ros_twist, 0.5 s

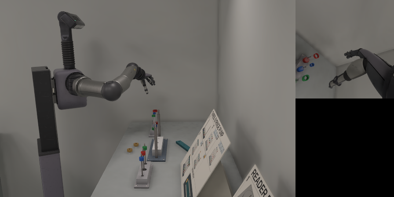R 485 -113 289, 42 5 -91, 66 67 34, 81, tips 13 -11 103, 20 89 104, 5 90 105, -9 33 56. Base. Camera -147 -1729 604, 35 91 -21, 93 -36 -4

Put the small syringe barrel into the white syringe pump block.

twist: {linear: {x: -0.001, y: 0.002, z: 0.001}, angular: {x: 0.00, y: 0.00, z: 0.00}}
gripper: {position: 0.081}
thumb: {thumb_x: 0.000, thumb_y: 0.000, thumb_z: 0.000}
index: {index_x: 0.000, index_y: 0.000, index_z: 0.000}
middle: {middle_x: 0.000, middle_y: 0.000, middle_z: 0.000}
ring: {ring_x: 0.000, ring_y: 0.000, ring_z: 0.000}
cmd_vel: {linear: {x: 0.004, y: -0.024}, angular: {z: 0.085}}
